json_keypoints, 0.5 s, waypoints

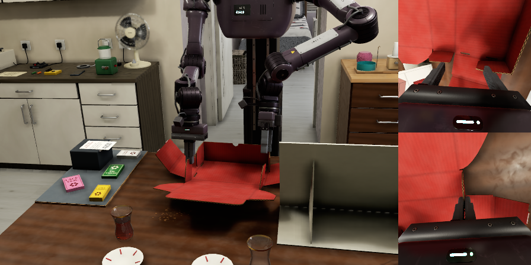R 539 -123 78, 17 0 -99, 3 -100 0, 2. L 454 115 102, 34 1 -94, -94 -2 -34, 84. Base. Camera 1732 338 658, -88 -31 -35, -32 95 -5
{"right": {"points": [518.7, -123.7, 195.8, 538.4, -112.4, 77.5, 539.1, -134.1, 77.5]}, "left": {"points": [412.6, 114.4, 215.0, 404.9, 114.2, 84.5, 502.2, 116.5, 119.9]}, "base": [0.0, 0.0, 0.000]}

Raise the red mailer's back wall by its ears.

{"right": {"points": [451.6, -126.9, 169.9, 511.7, -114.8, 66.2, 512.4, -134.8, 66.2]}, "left": {"points": [411.9, 114.8, 212.0, 404.3, 114.7, 81.5, 502.0, 116.9, 117.2]}, "base": [0.0, -0.1, 0.000]}
